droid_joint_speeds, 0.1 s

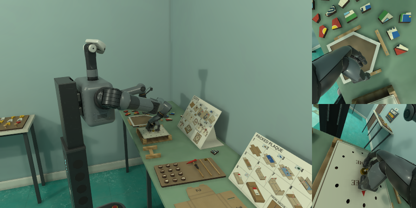R joints 70 5 -72 48 107 -81 -95, 501 102 39, -2 -4 -100, -81 58 -1, 15, tips 17 25 107, 26 68 109, 6 44 74, -13 40 66. L joints 24 46 -13 87 56 -92 104, 600 356 108, 9 -71 -70, -8 -71 70, 29, tips 17 -24 124, 26 -69 125, 6 -70 125, -15 -70 121. Torso joints 706. Base. Camera -291 -1381 830, 46 83 -32, 87 -49 -2

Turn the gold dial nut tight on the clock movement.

[0.09, -0.24, 0.01, -0.34, -0.10, -0.29, -0.46, 0.84, 0.000, 0.000, 0.000, 0.000, 0.000, 0.000, 0.000, 0.000, 0.000, 0.000, 0.000, 0.000, 0.01, -0.01, -0.01, -0.01, -0.01, 0.00, 0.01, 0.70, 0.000, 0.000, 0.000, 0.000, 0.000, 0.000, 0.000, 0.000, 0.000, 0.000, 0.000, 0.000, 0.000, 0.000, 0.000, 0.00]
